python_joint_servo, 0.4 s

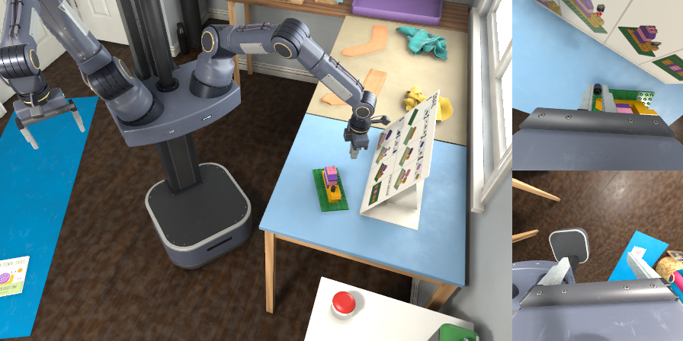R joints 9 -9 -11 102 -21 81 -17, 301 -400 1182, 0 0 -100, 0 -100 0, 110. L joints 8 63 -43 63 25 53 22, 551 453 856, 0 0 -100, 89 -46 0, 14. Torso joints 588. Base. Camera 1221 -316 1886, -57 32 -75, 51 86 -3
right.servo_j([0.153, -0.165, -0.191, 1.781, -0.366, 1.411, -0.304])
right.gripper.move(0.110)
left.servo_j([0.132, 1.106, -0.747, 1.108, 0.432, 0.922, 0.385])
left.gripper.move(0.014)
torso.move(0.588)
base.move(0.000, 0.000, 0.000)

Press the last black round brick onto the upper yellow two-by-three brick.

right.servo_j([0.153, -0.166, -0.191, 1.781, -0.365, 1.412, -0.305])
left.servo_j([-0.021, 1.174, -0.761, 0.981, 0.415, 1.033, 0.612])
left.gripper.move(0.000)
